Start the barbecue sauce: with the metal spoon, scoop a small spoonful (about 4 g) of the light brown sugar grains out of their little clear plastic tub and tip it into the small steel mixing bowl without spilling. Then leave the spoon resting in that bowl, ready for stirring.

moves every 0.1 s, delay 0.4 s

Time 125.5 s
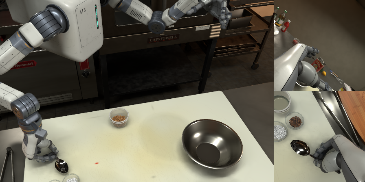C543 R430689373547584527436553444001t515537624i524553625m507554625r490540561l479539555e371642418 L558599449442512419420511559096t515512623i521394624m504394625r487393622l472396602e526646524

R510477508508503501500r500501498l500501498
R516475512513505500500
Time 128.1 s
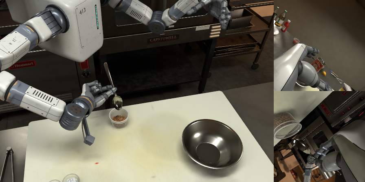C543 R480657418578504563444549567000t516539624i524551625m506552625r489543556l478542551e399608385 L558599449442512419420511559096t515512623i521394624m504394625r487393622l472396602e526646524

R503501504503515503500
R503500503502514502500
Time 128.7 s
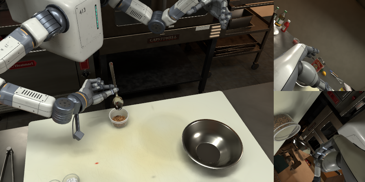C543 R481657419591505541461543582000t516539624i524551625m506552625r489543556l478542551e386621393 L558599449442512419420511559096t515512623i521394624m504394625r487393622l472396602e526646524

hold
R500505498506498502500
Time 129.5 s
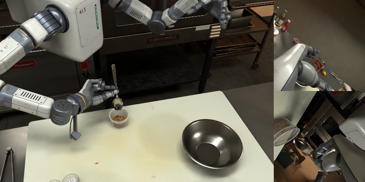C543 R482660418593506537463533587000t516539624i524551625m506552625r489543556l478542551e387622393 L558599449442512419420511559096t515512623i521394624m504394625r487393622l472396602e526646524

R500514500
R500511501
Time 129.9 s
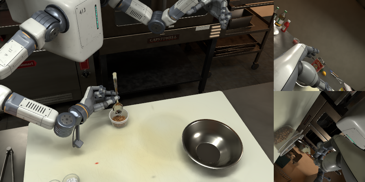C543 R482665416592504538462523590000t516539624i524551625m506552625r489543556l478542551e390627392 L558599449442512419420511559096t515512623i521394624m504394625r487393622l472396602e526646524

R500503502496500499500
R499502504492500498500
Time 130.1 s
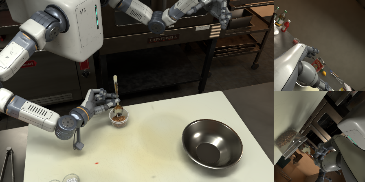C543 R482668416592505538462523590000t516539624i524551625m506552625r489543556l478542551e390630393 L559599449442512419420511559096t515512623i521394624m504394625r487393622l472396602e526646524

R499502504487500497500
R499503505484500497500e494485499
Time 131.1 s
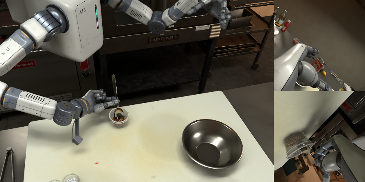C543 R481674420593511535465559573000t516539624i524551625m506552625r489543556l478542551e385625394 L558599449442512419420511559096t515512623i521394624m504394625r487393622l472396602e526646524

R499507502488500497500e494507507
R499506502488500498500e495508507
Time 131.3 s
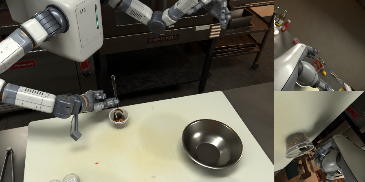C543 R481676421593514534467571562000t515539624i524551625m506552625r489543556l478542551e383624396 L558599449442512419420511559096t515512623i521394624m504394625r487393622l472396602e526646524

R499505503488500498500e495507507
R500503503489500498500e494509508
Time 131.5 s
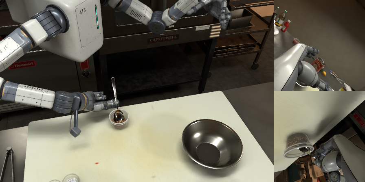C543 R481678422594515531470579553000t515539624i524551625m506552625r489543556l478542551e382623396 L558599449442512419420511559096t515512623i521394624m504394625r487393622l472396602e526646524

R499502503489500498500e493510510
R499501502488498497500e493512511
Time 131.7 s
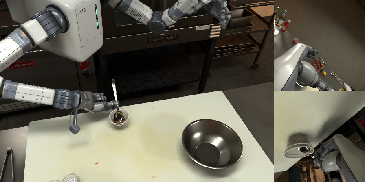C543 R481679422594515530472584546000t515539624i524551625m506552625r489543556l478542551e381625398 L558599449442512419420511559096t515512623i521394624m504394625r487393622l472396602e526646524

R497501502488495497500e493512512
R496501501488493497500e493512513
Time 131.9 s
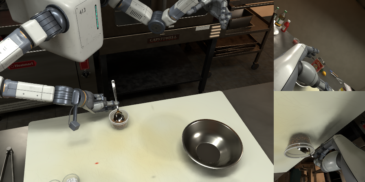C543 R480680423594517529473589537000t515539624i524551625m506552625r489543556l478542551e379626399 L558599449442512419420511559096t515512623i521394624m504394625r487393622l472396602e526646524

R496500500489492497500e494511513
R496497499491491497500e495509511
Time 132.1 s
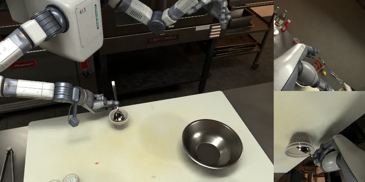C543 R480681423595517527475592530000t515539624i524551625m506552625r489543556l478542551e378629401 L558599449442512419420511559096t515512623i521394624m504394625r487393622l472396602e526646524

R496494499495491498500e496507509
R495493499497490499500e498508508
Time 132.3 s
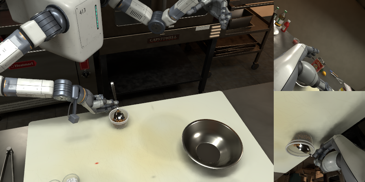C543 R480681424594518529476595521000t515539624i524551625m506552625r489543556l478542551e376631404 L558600449442512419420511559096t515512623i521394624m504394625r487393622l472396602e526646524

R495492499498490499500i497492496m499494497e499505505
R494493500496489498500
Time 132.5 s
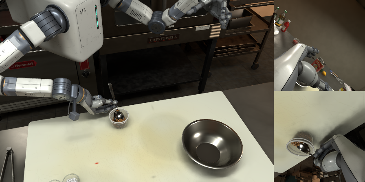C543 R479681424593518533477597511000t515539624i524551625m506552625r489543556l478542551e375634407 L558599449442512419420511559096t515512623i521394624m504394625r487393622l472396602e526646524

R493494499493488496500
R492496498490487493500e495508513
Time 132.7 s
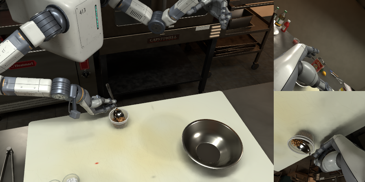C543 R478680424590518539478597506000t515539624i524551625m506552625r489543556l478542551e374635409 L559599449442512419420511559096t515512623i521394624m504394625r487393622l472396602e526646524

R491497497489486491500e494512517
R492495496489484491500
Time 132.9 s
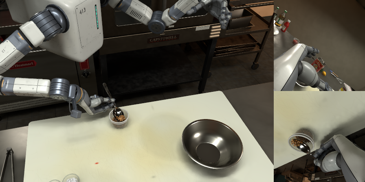C543 R476678424587518545478598502000t515539624i524551625m506552625r489543556l478542551e374637410 L558599449442512419420511559096t515512623i521394624m504394625r487393622l472396602e526646524

R492493493490482492500
R493490491491482491500
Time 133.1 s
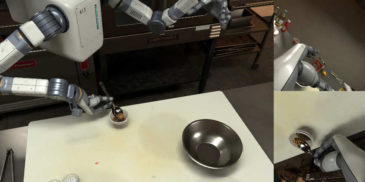C543 R475677424583519552481598496000t515539624i523552625m506552625r489543556l478542551e373636411 L559599449442512419420511559096t515512623i521394624m504394625r487393622l472396602e526646524

R495489491493484491500
R496489493494488493500
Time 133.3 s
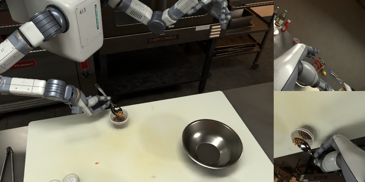C543 R473676424579518559488598486000t515539624i523552625m506552625r489543556l478542551e371639414 L558599449442512419420511559096t515512623i521394624m504394625r487393622l472396602e526646524

R498491496496494495500
R500494499497498497500
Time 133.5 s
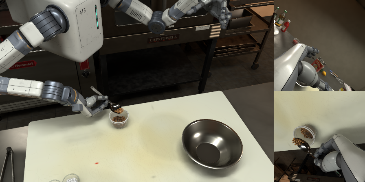C543 R471675423571518568496597478000t515539624i523552625m506552625r489543556l478542551e371638414 L558599449442512419420511559096t515512623i521394624m504394625r487393622l472396602e526646524

hold
R500500500500500499500
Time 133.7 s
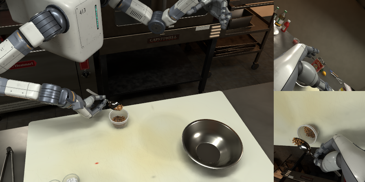C543 R469672421564517575506596473000t515539624i523552625m506552625r489543556l478542551e372638414 L558599449442512419420511559096t515512623i521394624m504394625r487393622l472396602e526646524

hold
hold
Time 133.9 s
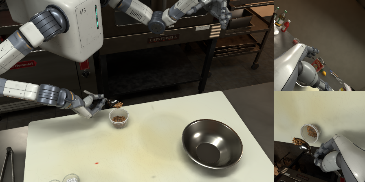C543 R469670420560518578511595470000t515539624i523552625m506552625r489543556l478542551e372638414 L559599449442512419420511559096t515512623i521394624m504394625r487393622l472396602e526646524

hold
hold
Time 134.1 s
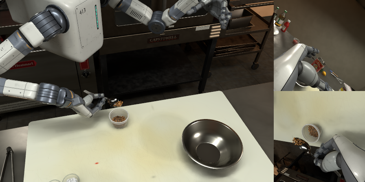C543 R469669420560518578512594469000t515539624i523552625m506552625r489543556l478542551e372639414 L558599449442512419420511559096t515512623i521394624m504394625r487393622l472396602e526646524

R505499498
R512497495
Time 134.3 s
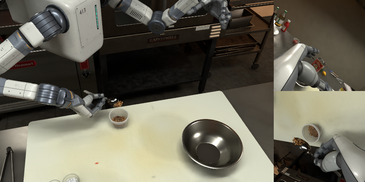C543 R469669420560517578513594469000t515539624i523552625m506552625r489543556l478542551e372639414 L559599449442512419420511559096t515512623i521394624m504394625r487393622l472396602e526646524

R520495492500501501500
R525494490
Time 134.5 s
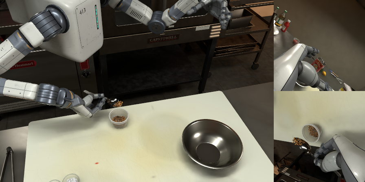C543 R469669420560517578513594469000t515539624i523552625m506552625r489543556l478542551e372639414 L558599449442512419420511559096t515512623i521394624m504394625r487393622l472396602e526646524

R532492487501501501500
R536492486
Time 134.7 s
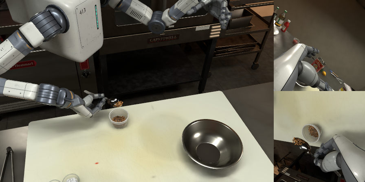C543 R469669420560517578513594469000t515539624i523552625m506552625r489543556l478542551e372639413 L558599449442512419420511559096t515512623i521394624m504394625r487393622l472396602e526646524

R529494488501501501500e527471469
R519496492e520472479
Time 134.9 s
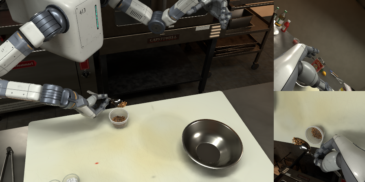C543 R474668418561518578512594469000t515539624i523552625m506552625r489543556l478542551e375638409 L558599449442512419420511559096t515512623i521394624m504394625r487393622l472396602e526646524

R515497493e514481486
R514498493500501500500
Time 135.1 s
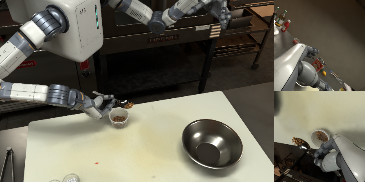C543 R480667416561517577512595470000t515539624i523552625m506552625r489543556l478542551e381634401 L558599449442512419420511559096t515512623i521394624m504394625r487393622l472396602e526646524

R514498494
R519497492500501501500e518531500
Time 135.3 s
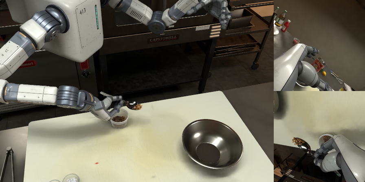C543 R487665413561517577511595470000t515539624i523552625m506552625r489543556l478542551e387628394 L559600449442512419420511559096t515512623i521394624m504394625r487393622l472396602e526646524

R529496488e530544502
R536495486500501501500e541539500
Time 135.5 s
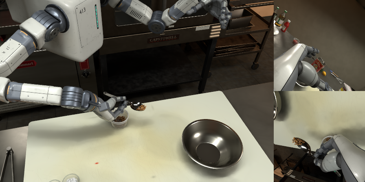C543 R490665411561517577510595470000t515539624i523552625m506552625r489543556l478542551e391623391 L558599449442512419420511559096t515512623i521394624m504394625r487393622l472396602e526646524

R540495485t501518493
R540495484500502501500
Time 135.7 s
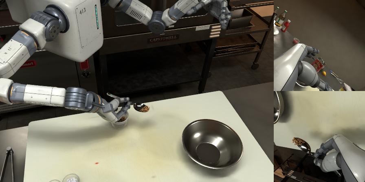C543 R493664410562517576510595470000t515539624i523552625m506552625r489543556l478542551e393625390 L559599449442512419420511559096t515512623i521394624m504394625r487393622l472396602e526646524

R540496483
R540497483500502500500
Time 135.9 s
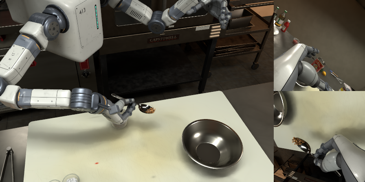C543 R499664407562518576509595471000t515539624i523552625m506552625r489543556l478542551e399635390 L558599449442512419420511559096t515512623i521394624m504394625r487393622l472396602e526646524

R540498484501502500500
R540498484501502501500
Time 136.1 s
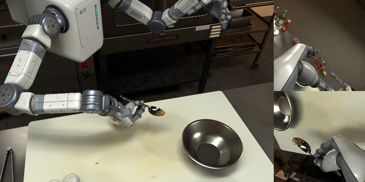C543 R507663404563518576508595471000t515539624i523552625m506552625r489543556l478542551e409641390 L559600449442512419420511559096t515512623i521394624m504394625r487393622l472396602e526646524

R541499483
R538500484500501501500
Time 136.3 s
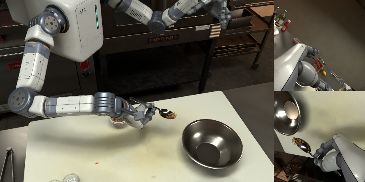C543 R516662400563518575507596471000t515540624i523552625m506552625r489543556l478542551e419643390 L558599449442512419420511559096t515512623i521394624m504394625r487393622l472396602e526646524

R533501486500502501500
R527502488
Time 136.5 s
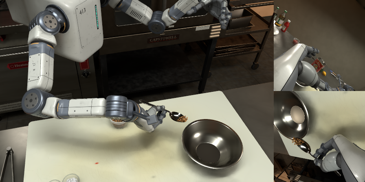C543 R524662397564517575506596472000t515540624i523552625m506552625r489543556l478542551e429644390 L559599449442512419420511559096t515512623i521394624m504394625r487393622l472396602e526646524

R520502490
R513501494500501500500
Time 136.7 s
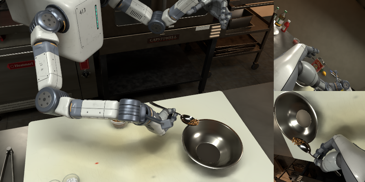C543 R533662393564518574505596473000t515540624i523552625m506552625r489543556l478542551e439642391 L558599449442512419420511559096t515512623i521394624m504394625r487393622l472396602e526646524

R506500497
hold
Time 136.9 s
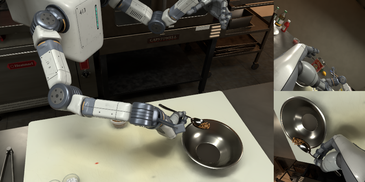C543 R540662390565518574504596473000t515540624i523552625m506552625r489543556l478542551e448639393 L559599449442512419420511559096t515512623i521394624m504394625r487393622l472396602e526646524

hold
hold
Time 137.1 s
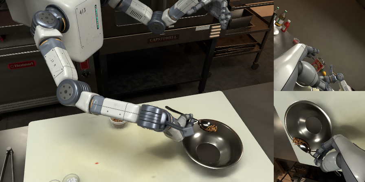C543 R545663388565518574504596473000t515540624i523552625m506552625r489543556l478542551e454636395 L559599449442512419420511559096t515512623i521394624m504394625r487393622l472396602e526646524

hold
R497501501496499504500
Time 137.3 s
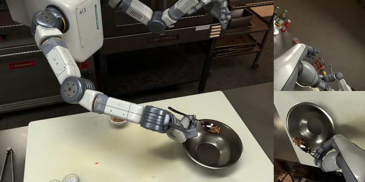C543 R547663388565518574504596473000t515540624i523552625m506552625r489543556l478542551e456635396 L559599449442512419420511559096t515512623i521394624m504394625r487393622l472396602e526646524

R495502502491498508500
R497501501486496511500
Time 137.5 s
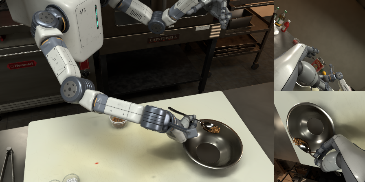C543 R547663388565518573504596473000t515540624i523552625m506552625r489543556l478542551e456635396 L558599449442512419420511559096t515512623i521394624m504394625r487393622l472396602e526646524

R499502499483494513500
R500502498481493515500
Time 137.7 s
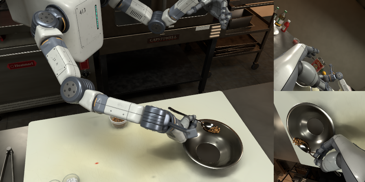C543 R547663388566518573504596473000t515540624i523552625m506552625r489543556l478542551e456635396 L559599449442512419420511559096t515512623i521394624m504394625r487393622l472396602e526646524

R499503497479493516500
R500503497478492515500
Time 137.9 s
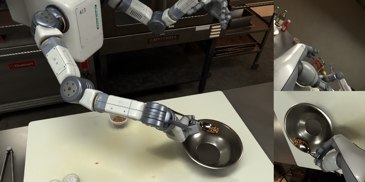C543 R545664388563526573499594467000t515540624i523552625m506552625r489543556l478542551e456634395 L558599449442512419420511559096t515512623i521394624m504394625r487393622l472396602e526646524

R501503497478491514500
R501503497479490512500
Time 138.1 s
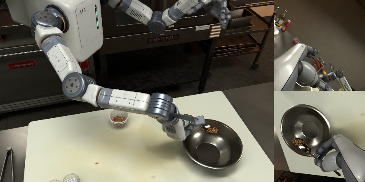C543 R545665388556541572491589455000t515540624i523552625m506552625r489543556l478542551e459631396 L558599449442512419420511559096t515512623i521394624m504394625r487393622l472396602e526646524

R501503497480490511500
R501503497482489510500
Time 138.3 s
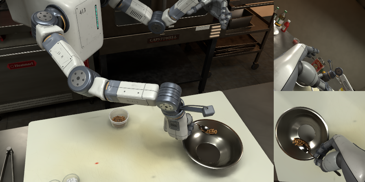C543 R544666387547558567484580442000t515540624i523552625m506552625r489543556l478542551e464626398 L559599449442512419420511559096t515512623i521394624m504394625r487393622l472396602e526646524

R501502497483488509500
R501502496484487509500
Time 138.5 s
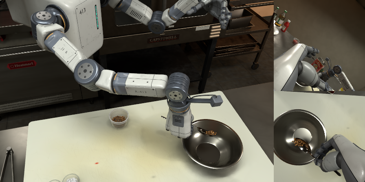C543 R544667386535573559481567428000t515540624i523552625m506552625r489543556l478542551e468622401 L558599449442512419420511559096t515512623i521394624m504394625r487393622l472396602e526646524

R501502495484485509500
R502502495483483509500
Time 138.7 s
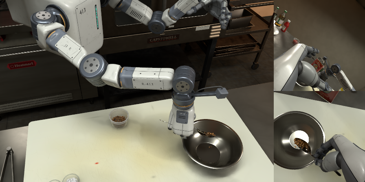C543 R544669385524583550482554418000t515540624i523552625m506552625r489543556l478542551e472620403 L558599449442512419420511559096t515512623i521394624m504394625r487393622l472396602e526646524

R503501495482481508500
R503501495482481508500
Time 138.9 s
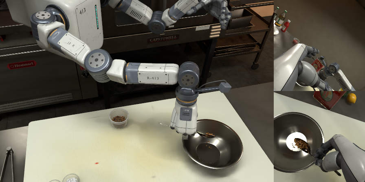C543 R543669384514591540486542410000t515540624i523552625m506552625r489543556l478542551e474619406 L559599449442512419420511559096t515512623i521394624m504394625r487393622l472396602e526646524

R503502494482480508500e497503498
R504502495483479506500e494502492
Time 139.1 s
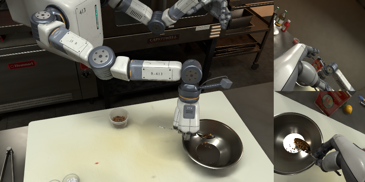C543 R543670383503595530494530405000t515540624i523552625m506552625r489543556l478542551e477618409 L558599449442512419420511559096t515512623i521394624m504394625r487393622l472396602e526646524

R503502495483479505500
R503502495483479504500
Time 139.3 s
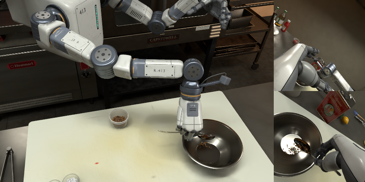C543 R543670381494598517506517402000t515540624i523552625m506552625r489543556l478542551e477619410 L559599449442512419420511559096t515512623i521394624m504394625r487393622l472396602e526646524

R504502496484479503500
R504502496485480503500
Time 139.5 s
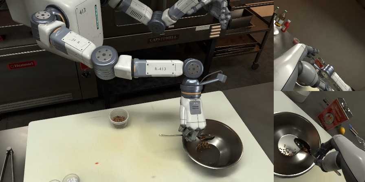C543 R544671379486599502521505402000t515540624i523552625m506552625r489543556l478542551e477619410 L558599449442512419420511559096t515512623i521394624m504394625r487393622l472396602e526646524

R503502497486481502500
R503501497487482501500
